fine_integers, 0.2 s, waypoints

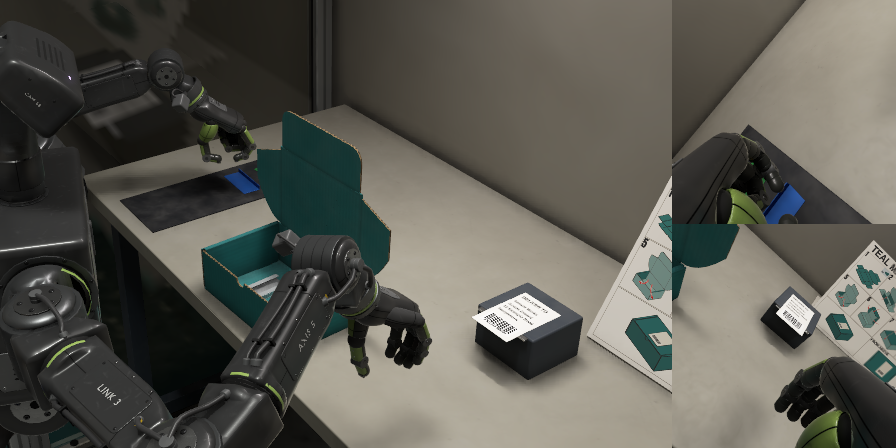R 444 -243 154, -1 0 -100, 90 43 -1, 37, tips 15 21 124, 21 73 125, 4 73 125, -13 73 122, -27 75 109. L 367 508 81, 0 -1 -100, -100 6 0, 11, tips 17 -29 106, 18 -65 108, 6 -44 74, -10 -40 66, -22 -39 60. Base. Camera 121 -1222 960, 22 83 -50, 97 -26 1
44407,-24285,15389,-16785,-26435,129,3655,1484,2123,12441,2116,7276,12517,375,7281,12506,-1261,7318,12182,-2725,7469,10910,36704,50770,8052,21542,-22763,18,1074,1731,-2857,10636,1764,-6511,10756,629,-4352,7423,-984,-4032,6640,-2167,-3945,5998,0,0,0

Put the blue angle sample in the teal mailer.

44404,-24301,15327,-16781,-26424,118,3647,1499,2072,12439,2113,7282,12515,448,7234,12499,-1257,7349,12178,-2728,7485,10910,39648,55176,7113,24594,-19706,-14,1097,1735,-2855,10562,1760,-6459,10759,624,-4387,7452,-1016,-4030,6601,-2152,-3945,6007,0,0,-1
